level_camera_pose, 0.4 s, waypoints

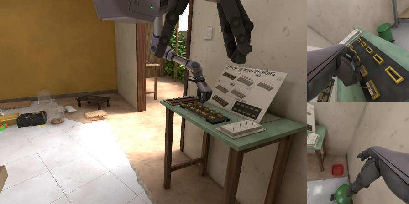R 69 9 300, 1 98 18, 99 1 -13, 96, tips 15 -12 123, 26 105 124, 5 106 125, -16 106 122, -40 102 103. L 315 353 1097, 1 100 -5, -33 5 94, 0, tips 14 -39 108, 21 -53 109, 5 -45 62, -12 -43 56, -28 -40 51. Base. Camera 384, 0 30 95, 100 -1 0
R517502325501598518599501487096t500500500i500500500m500500500r500500500l500500500 L579588524501600495467505594000t500500500i500500500m500500500r500500500l500500500 B500500500

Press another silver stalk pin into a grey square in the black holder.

L579588524501600495467505594005t500506500i500494500m500501507r500503507l501503506
